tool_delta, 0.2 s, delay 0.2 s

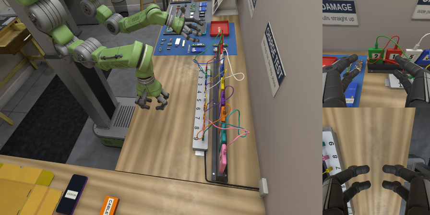R -113 598 481, 0 100 0, -98 0 18, 24, tips 19 -20 131, 18 20 131, -18 19 130, -18 -20 131. L 125 557 924, 90 41 -16, -18 0 -98, 80, tips 19 48 147, 18 -48 146, -18 -48 147, -18 48 146. Base. Camera 756, -11 78 61, 99 14 0

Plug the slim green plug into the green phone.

done
